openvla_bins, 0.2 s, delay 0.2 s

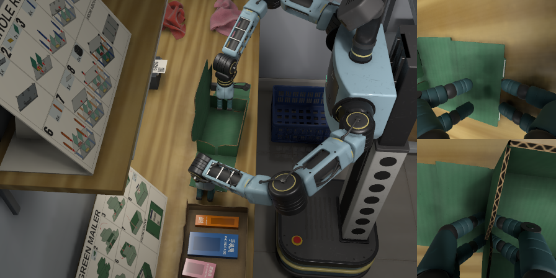R 66 -125 1909, 3 62 78, -9 78 -62, 0, tips 18 -7 129, 19 6 125, -19 8 125, -19 -6 124. L 3 155 1708, 10 32 94, -18 94 -30, 34, tips 19 25 109, 19 -25 110, -19 -25 109, -19 25 109. Base. Camera 2235, -3 -62 -78

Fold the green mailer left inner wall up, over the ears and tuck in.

128 128 128 128 128 128 0 128 128 128 128 128 128 128 128 128 128 128 128 128 125 126 125 127 129 77 128 128 128 128 128 128 128 128 128 128 128 128 128 128 128
